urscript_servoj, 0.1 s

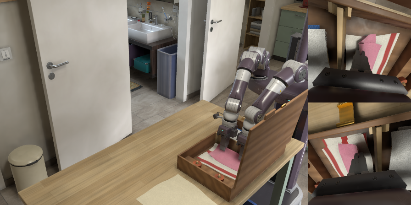R joints -18 65 5 59 -4 43 -69, 611 -25 42, 16 0 -99, -99 1 -16, 3. L joints -12 63 3 66 -3 39 -77, 612 83 40, 16 0 -99, 99 0 16, 3. Torso joints 771. Base. Camera 1703 627 953, -61 -64 -47, -72 69 0
servoj([-0.3103, 1.1291, 0.0843, 1.0265, -0.0736, 0.7471, -1.2039]) # right
rq_move(248) # right
servoj([-0.2015, 1.1004, 0.0498, 1.1591, -0.0463, 0.6721, -1.3398]) # left
rq_move(247) # left
set_torso([0.771])
set_base([0.000, 0.000, 0.0000])

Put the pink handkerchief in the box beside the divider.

servoj([-0.3108, 1.1359, 0.0794, 1.0181, -0.0671, 0.7676, -1.2085]) # right
rq_move(250) # right
servoj([-0.2008, 1.1016, 0.0478, 1.1567, -0.0477, 0.6884, -1.3413]) # left
rq_move(240) # left
set_base([0.000, 0.000, 0.0001])
